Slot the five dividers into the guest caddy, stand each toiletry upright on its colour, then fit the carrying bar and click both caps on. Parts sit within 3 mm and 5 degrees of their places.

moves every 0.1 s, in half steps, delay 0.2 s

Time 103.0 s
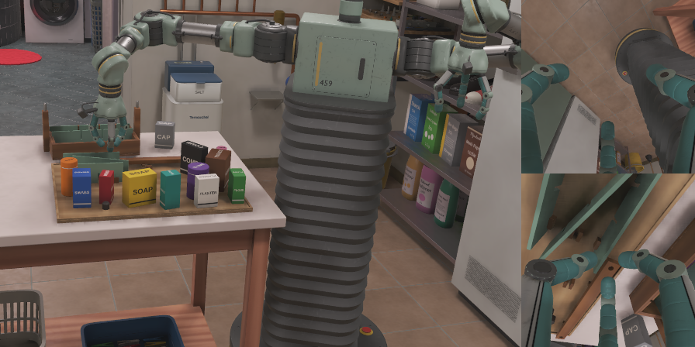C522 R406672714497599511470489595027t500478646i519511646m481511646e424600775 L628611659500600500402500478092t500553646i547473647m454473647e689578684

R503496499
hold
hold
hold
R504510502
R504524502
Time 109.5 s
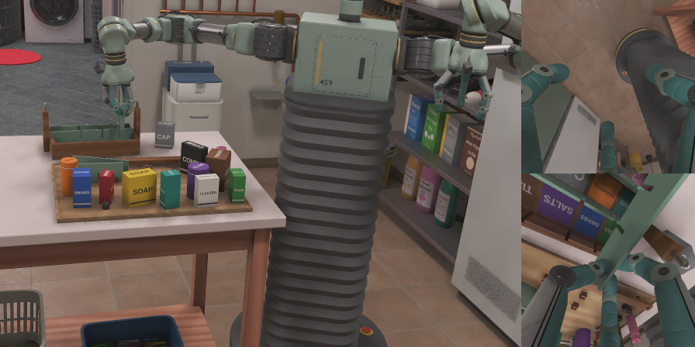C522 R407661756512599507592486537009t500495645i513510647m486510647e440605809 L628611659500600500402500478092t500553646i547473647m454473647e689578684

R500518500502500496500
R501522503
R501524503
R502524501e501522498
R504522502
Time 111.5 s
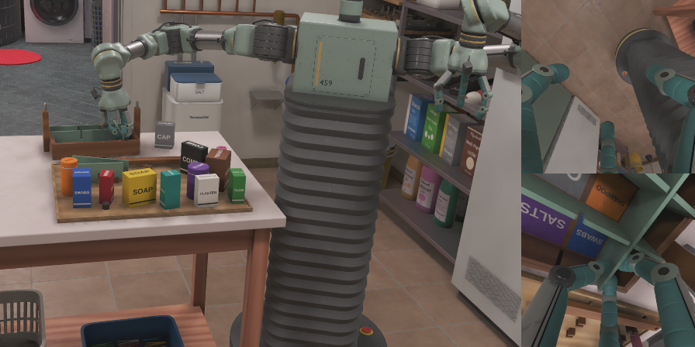C522 R406679756515598509591483537010t500495645i514510647m486510647e439613807 L628611659500600500402500478092t500553646i547473647m454473647e689578684

R502500501t500501500i499500500m501500500
R501498503t500499500i501501500m499501500
R501494503t500498500i503501500m497501500
R502474501t500496500i504501500m496501500
R500454496497500501500t500487500i508503500m492503500e496488498
R493446467495498502500t500487501i506502500m493502500
R483452433493496505500i503500500m497500500
R475468401489494508500i499497500m501498500
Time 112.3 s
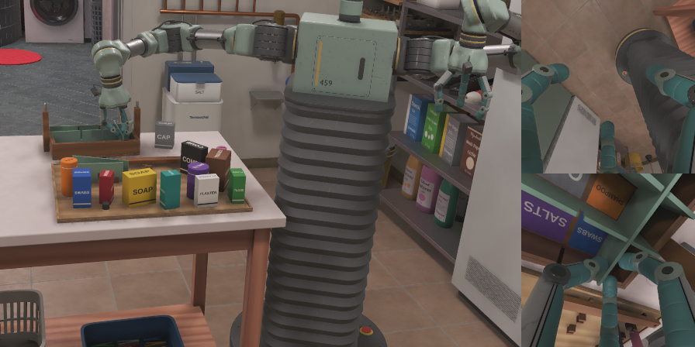C522 R406675755515599508591483538025t500485646i519513647m481513647e439612807 L628611659500600500402500478092t500553646i547473647m454473647e689578684

R472482386488494510500t500498500e459506424
R468490379485494510500m502498500
R468490379485496510500
R468490381485496510500
R469490382485494510500e469488413
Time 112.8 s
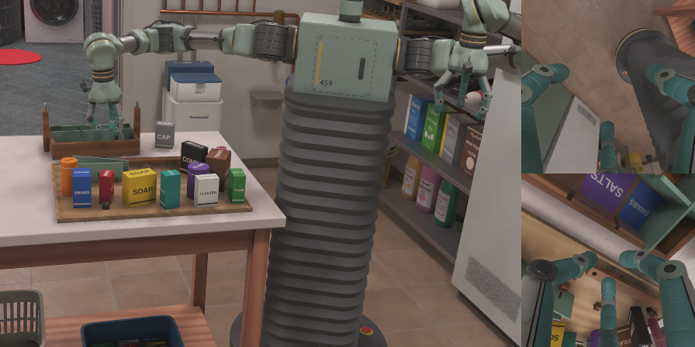C522 R399670732509600500590492542028t500478647i519511647m481511647e430611791 L628611659500600500402500478092t500553646i547473647m454473647e689578684

R469490382485494510500
R471492388487494511500
R479506415490498511500
R487518448492498507500
R495518479
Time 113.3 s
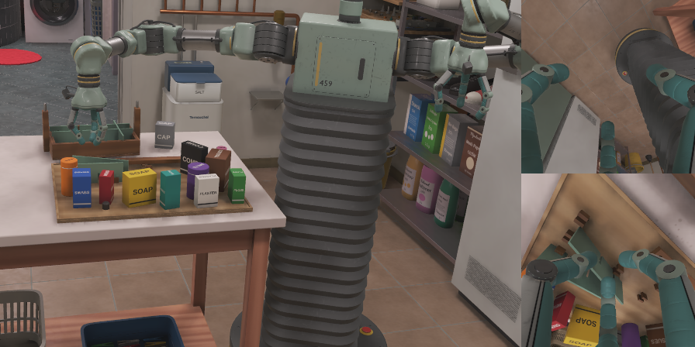C522 R392669706502600491588503547028t500478647i519511647m481511647e424606772 L628611659500600500402500478092t500553646i547473647m454473647e689578684

hold
hold
hold
hold
R504512500
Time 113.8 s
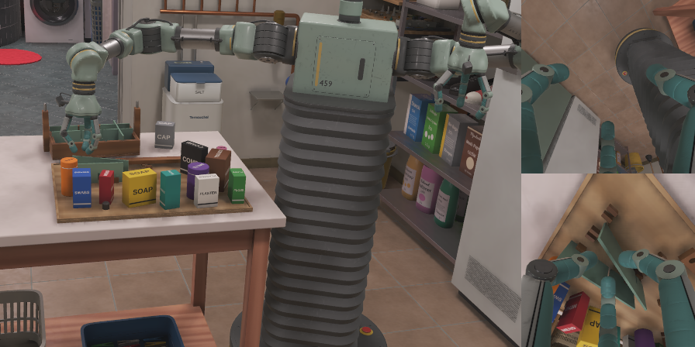C522 R391672701500599488588506547028t500478647i519511647m481511647e424606770 L628611659500600500402500478092t500553646i547473647m454473647e689578684

R504526500
R504536502
R503534504
R503522504
hold
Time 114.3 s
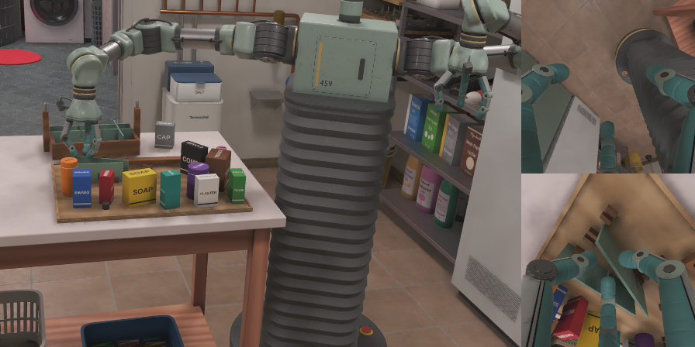C522 R391677700500599488588506547028t500478647i519511647m481511647e424606769 L628611659500600500402500478092t500553646i547473647m454473647e689578684

hold
hold
Rt500507500i496498501m505497500
Ri495497500
Rt500505500i494497499
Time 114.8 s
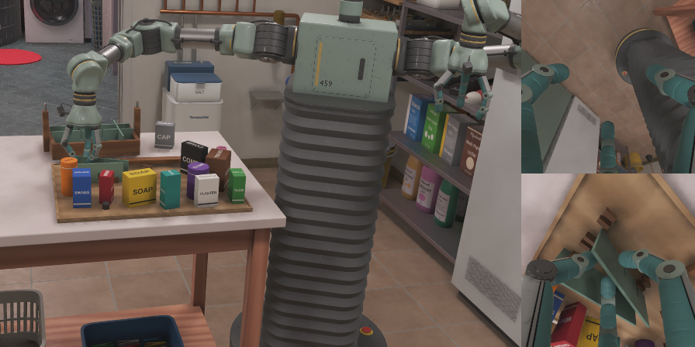C522 R391679701500599488588506547025t500480647i519511647m482510647e424606769 L628611659500600500402500478092t500553646i547473647m454473647e689578684

Ri493496498
Ri493496498m501499500
Ri493496498
Ri493496498
Ri493496497
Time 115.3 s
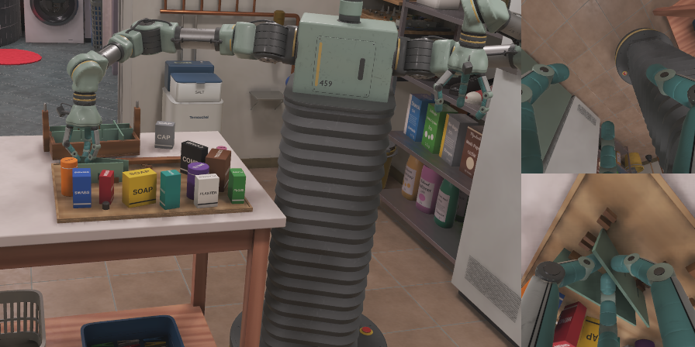C522 R391679701500599488588506547012t500484647i509505646m486508647e424606769 L628611659500600500402500478092t500553646i547473647m454473647e689578684

Ri492495495m502500499
Rt500501499i491494494m503501499
Rm504502498
Rt500502499i491495494m505503498
Rt500503499m506503498
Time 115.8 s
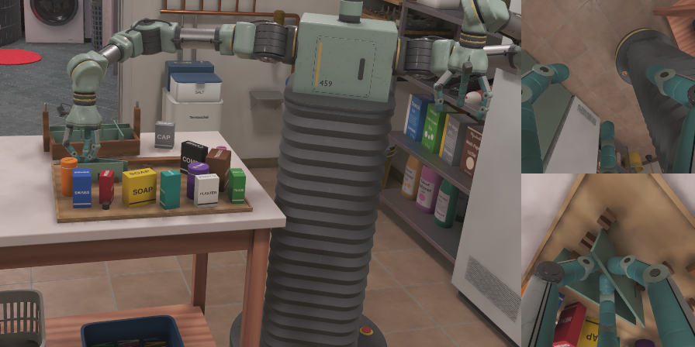C522 R391679701500599488588506547010t500484647i507504645m486507647e424606769 L628611659500600500402500478092t500553646i547473647m454473647e689578684

R504492502
R504474502
R504450505500498500500
R510426512502488501500
R514418521504478502500
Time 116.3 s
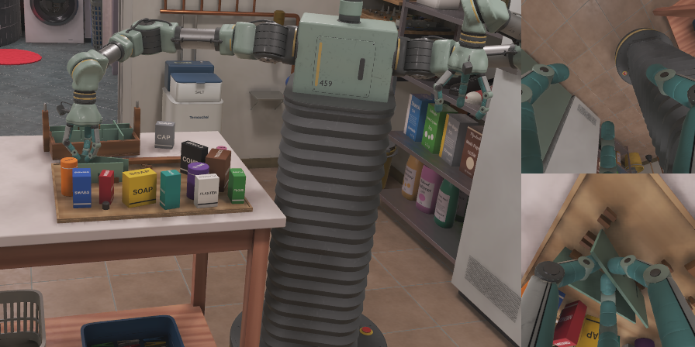C522 R391676701500599488588506547010t500485646i507504645m486508646e424606770 L628611659500600500402500478092t500553646i547473647m454473647e689578684

R520432531504468505500
R522456536504460505500
R524476540505456503500
R522486539505456503500
R522486539505456503500
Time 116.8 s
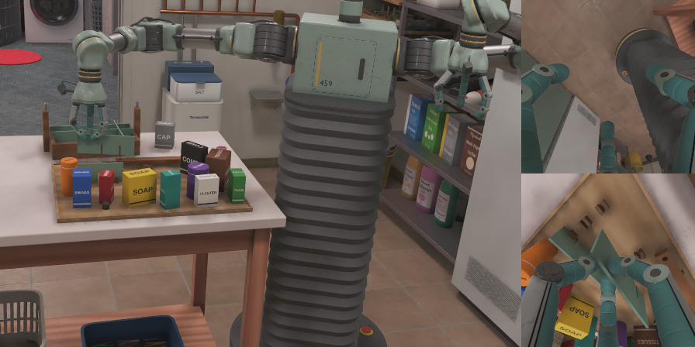C522 R395663707500600491574506567010t500485646i507504645m486508646e425606776 L628611659500600500402500478092t500553646i547473647m454473647e689578684

R522488541505456503500
R522486541506456501500
R520486540506456501500
R518486539504456500500
R515486540504456500500
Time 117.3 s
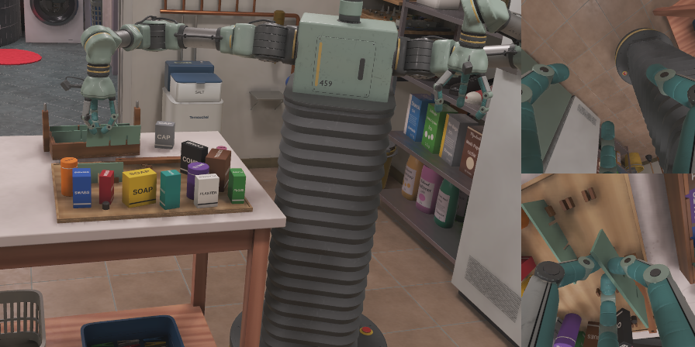C522 R399661716501600495547504588010t500485646i507504645m486508646e427606783 L628611659500600500402500478092t500553646i547473647m454473647e689578684

R513486541504456500500e509500525
R513486541504456500500
R510486541503456499500
R510486541503454499500
R505486541504456497500
